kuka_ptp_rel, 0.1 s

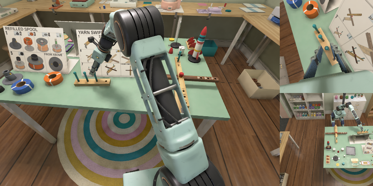R joints -18 43 -4 74 37 48 109, 666 295 114, 21 48 -85, 91 -42 -1, 34. Torso joints 262. Base. Camera -2 122 597, 67 -11 -74, -16 -99 0

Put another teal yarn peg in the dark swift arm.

PTP_REL {A1 0.30, A2 0.88, A3 0.50, A4 0.69, A5 0.57, A6 -1.41, A7 -1.13}
